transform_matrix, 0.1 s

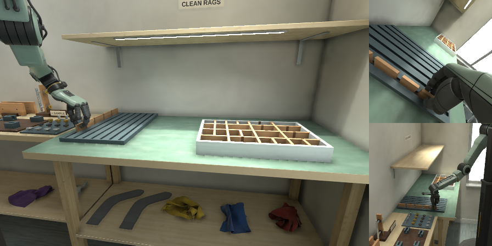R 110 504 52, 0 0 -100, 86 -51 0, 15, tips 20 39 149, 31 73 150, 8 73 150, -14 48 80. Base. Camera 255 -464 295, 35 89 -28, 93 -37 -2
matrix: 0.513 0.858 0.002 0.110 0.858 -0.513 -0.003 0.504 -0.001 0.003 -1.000 0.052; gripper: 0.015; thumb: 0.020 0.039 0.149; index: 0.031 0.073 0.150; middle: 0.008 0.073 0.150; ring: -0.014 0.048 0.080
base: 0.000 0.000 0.000

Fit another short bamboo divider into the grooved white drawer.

matrix: 0.513 0.859 0.002 0.110 0.859 -0.513 -0.002 0.504 -0.001 0.002 -1.000 0.051; index: 0.031 0.072 0.150; middle: 0.008 0.072 0.150; ring: -0.014 0.048 0.079
